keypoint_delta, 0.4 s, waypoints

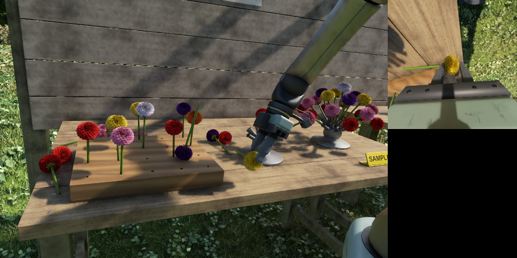R 193 268 642, -38 89 -23, 22 -16 -96, 36. Base. Camera 349, 2 30 95, 100 -8 0

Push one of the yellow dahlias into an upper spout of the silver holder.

R500499499501500498499502506 B500500500
